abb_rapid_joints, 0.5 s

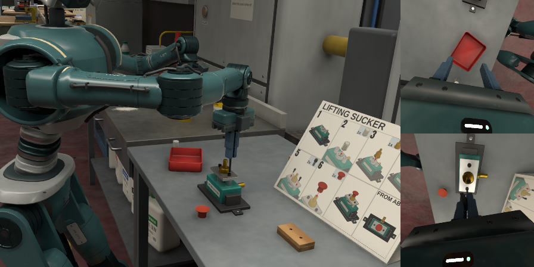R joints 91 11 -92 81 -88 88 -62, 480 6 149, 0 1 -100, 74 67 1, 4. L joints 38 68 -23 129 -90 102 -15, 350 276 188, 8 -19 -98, -91 -41 0, 64. Torso joints 434. Base. Camera 417 -1061 547, -2 95 -31, 100 4 5
T_ROB_R: MoveAbsJ [91.2,11.4,-92.2,81.1,-88.1,87.7,-62.4], vmax, fine, tool0;
T_ROB_R: g_MoveTo 4.4;
T_ROB_L: MoveAbsJ [37.7,68.2,-23.4,129.2,-90.0,101.8,-14.6], vmax, fine, tool0;
T_ROB_L: g_MoveTo 63.9;
Set_torso [434.5];
Set_base [0.0,0.0,0.0];

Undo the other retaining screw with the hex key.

T_ROB_R: MoveAbsJ [91.8,11.1,-93.1,80.5,-87.3,87.2,5.5], vmax, fine, tool0;
T_ROB_R: g_MoveTo 0.0;
